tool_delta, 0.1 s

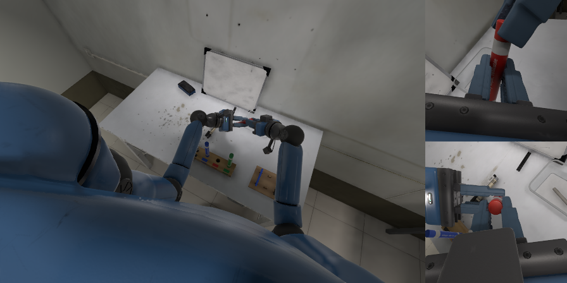R 170 622 447, -41 59 69, 91 21 36, 19. L 149 665 474, 93 33 16, 0 44 -90, 19. Base. Camera 1603, 0 87 49, 100 0 0

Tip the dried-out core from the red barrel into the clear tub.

R505500488500500500481 L487500499500499500481
